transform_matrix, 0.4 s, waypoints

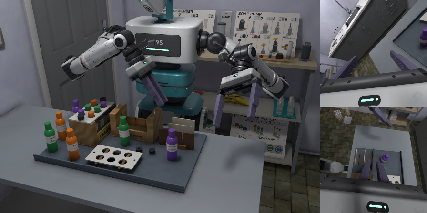R 421 106 1039, 8 56 -83, 100 -9 3, 22. L 526 373 1058, 82 -1 -57, -38 -77 -52, 128. Base. Camera 1412 439 1541, -85 -29 -45, -31 95 -2
right matrix: 0.058 0.995 0.079 0.421 0.826 -0.092 0.555 0.106 0.560 0.033 -0.828 1.039; gripper: 0.022
left matrix: 0.433 -0.379 0.818 0.526 -0.642 -0.766 -0.015 0.373 0.632 -0.519 -0.575 1.058; gripper: 0.128
base: 0.000 0.000 0.000

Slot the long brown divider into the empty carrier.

right matrix: 0.024 1.000 0.014 0.429 0.880 -0.028 0.474 0.162 0.474 0.001 -0.881 1.006
left matrix: 0.438 -0.370 0.819 0.526 -0.644 -0.765 -0.001 0.374 0.627 -0.528 -0.574 1.054
